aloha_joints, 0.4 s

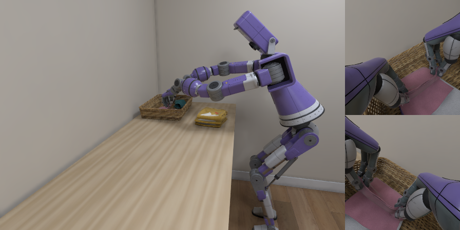R joints 115 20 -106 45 105 -27 7, 758 -100 889, 11 23 -97, 95 26 17, 0, tips 16 36 126, 24 48 125, 6 50 127, -13 47 122. L joints 98 9 -60 51 45 -50 36, 741 2 895, 11 -25 -96, -99 10 -14, 0, tips 15 -37 125, 19 -51 126, 5 -48 126, -12 -47 122. Torso joints 394. Base. Camera 202 1533 1333, 30 -90 -30, -95 -31 -3
[1.702, 0.166, -1.051, 0.893, 0.778, -0.875, 0.633, 0.00, 0.015, -0.037, 0.125, 0.019, -0.051, 0.126, 0.005, -0.048, 0.126, -0.012, -0.047, 0.122, 2.003, 0.350, -1.843, 0.778, 1.838, -0.474, 0.126, 0.00, 0.016, 0.036, 0.126, 0.024, 0.048, 0.125, 0.006, 0.050, 0.127, -0.013, 0.047, 0.122, 0.394, 0.000, 0.000, 0.000]

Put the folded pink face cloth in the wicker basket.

[1.691, 0.174, -1.092, 0.917, 0.763, -0.889, 0.722, 0.00, 0.017, -0.060, 0.115, 0.019, -0.037, 0.120, 0.005, -0.040, 0.122, -0.012, -0.047, 0.122, 1.950, 0.326, -1.775, 0.703, 1.884, -0.513, -0.003, 0.00, 0.018, 0.064, 0.115, 0.020, 0.036, 0.120, 0.005, 0.040, 0.122, -0.013, 0.047, 0.122, 0.394, 0.000, 0.000, 0.000]
